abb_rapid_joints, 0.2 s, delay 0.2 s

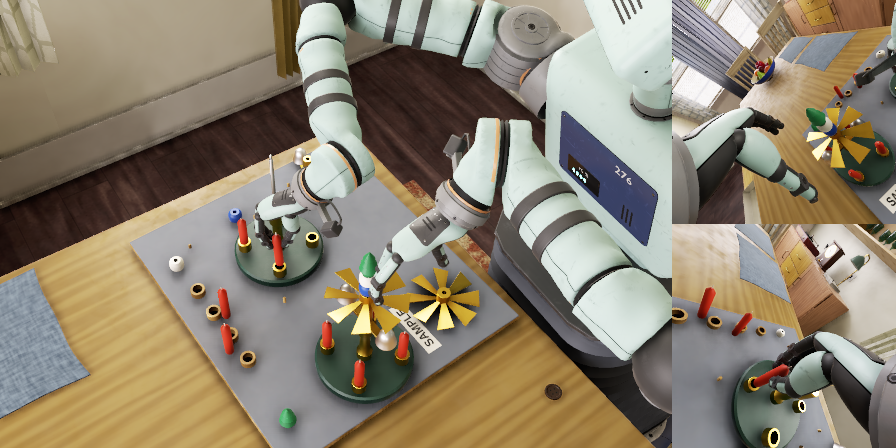R joints 98 69 -89 120 91 -108 151, 532 -239 108, 1 0 -100, 77 -64 1, 6, tips 13 30 104, 20 50 105, 5 46 105. L joints 117 48 -70 118 115 -117 134, 467 16 273, 0 0 -100, -100 0 0, 81, tips 13 10 103, 18 -89 104, 3 -90 105. Torso joints 161. Camera 827 470 1049, -32 -56 -76, -87 49 0
T_ROB_R: MoveAbsJ [98.4,69.3,-89.0,119.7,90.8,-107.5,151.0], vmax, fine, tool0;
T_ROB_R: g_MoveTo 5.5;
T_ROB_R: Set_thumb [12.6,29.8,104.1];
T_ROB_R: Set_index [20.0,50.4,105.3];
T_ROB_R: Set_middle [5.0,45.6,104.7];
T_ROB_L: MoveAbsJ [117.4,47.7,-69.8,117.6,114.9,-116.7,133.9], vmax, fine, tool0;
T_ROB_L: g_MoveTo 80.6;
T_ROB_L: Set_thumb [12.7,10.3,103.3];
T_ROB_L: Set_index [17.8,-89.1,104.3];
T_ROB_L: Set_middle [3.4,-89.5,105.2];
Set_torso [160.9];

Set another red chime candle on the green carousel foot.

T_ROB_R: MoveAbsJ [96.8,68.6,-89.7,120.1,87.6,-107.0,152.7], vmax, fine, tool0;
T_ROB_R: g_MoveTo 0.0;
T_ROB_R: Set_thumb [13.5,37.3,101.9];
T_ROB_R: Set_index [18.9,43.9,103.2];
T_ROB_R: Set_middle [5.0,43.6,104.7];
T_ROB_L: MoveAbsJ [117.3,47.7,-69.8,117.5,114.8,-116.6,133.8], vmax, fine, tool0;
